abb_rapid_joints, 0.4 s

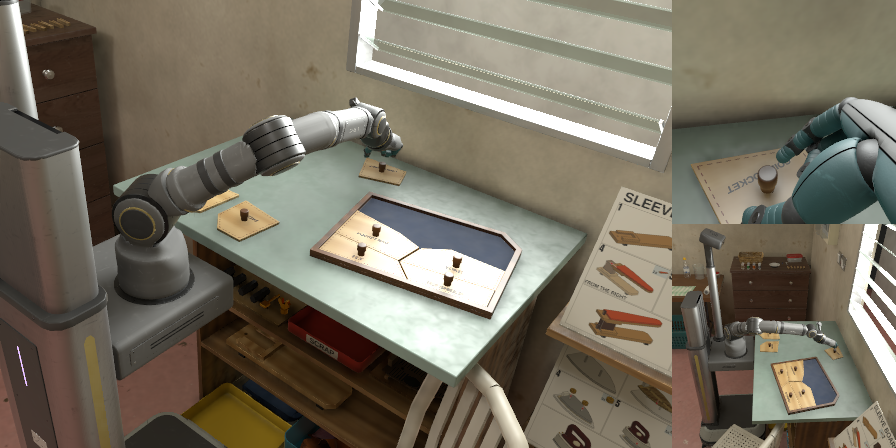R joints 62 54 67 81 -48 29 55, 650 -111 927, 30 56 -77, 83 -56 -8, 26, tips 13 12 105, 13 66 106, 5 36 62. Torso joints 454. Base. Camera -580 -838 1588, 71 48 -52, 60 -80 8
MoveAbsJ [61.8,54.0,67.3,81.2,-47.6,29.0,55.0], vmax, fine, tool0;
g_MoveTo 26.2;
Set_thumb [12.6,12.4,104.7];
Set_index [12.9,65.9,105.6];
Set_middle [5.2,36.5,62.4];
Set_torso [454.4];
Set_base [0.0,0.0,0.0];

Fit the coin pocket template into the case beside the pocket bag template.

MoveAbsJ [49.1,46.0,52.0,78.0,-55.7,29.7,69.5], vmax, fine, tool0;
g_MoveTo 19.7;
Set_thumb [12.7,15.5,104.0];
Set_index [12.8,62.8,105.0];
Set_middle [5.2,36.5,61.3];
Set_base [0.0,-0.1,0.0];
